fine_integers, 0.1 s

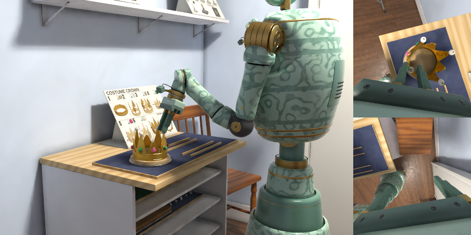R 351 -447 370, 0 0 -100, 0 -100 0, 110. L 414 312 154, 22 37 -90, 86 -50 0, 25. Base. Camera -399 1486 438, 53 -83 -17, -84 -54 0
35109,-44737,37028,31405,24,-7,11000,41364,31182,15368,-24901,-14326,-5585,2461,0,0,0

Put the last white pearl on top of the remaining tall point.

35119,-44752,37020,31406,23,-1,11000,41759,31131,18208,-24911,-14325,-5585,2461,0,3,1
